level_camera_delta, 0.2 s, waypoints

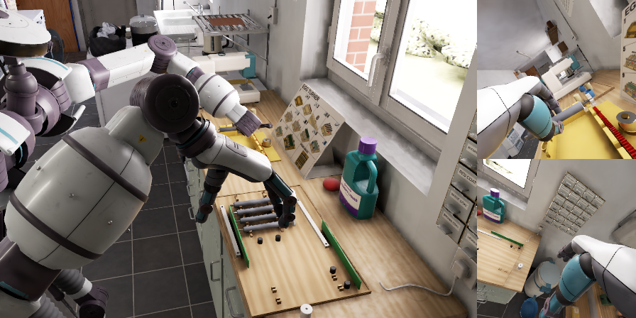R 11 443 540, 0 100 0, 100 0 4, 119, tips 21 -14 152, 30 130 154, 6 130 155. L 7 796 1584, -13 84 53, 21 55 -81, 14, tips 22 -39 152, 30 -74 154, 6 -75 155. Base. Camera 922, 0 52 85, 100 -1 0

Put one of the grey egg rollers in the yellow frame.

R500500500t500500500i500500500m500500500 L492506552513501502486t501485495i499510497m500506498 B500500500
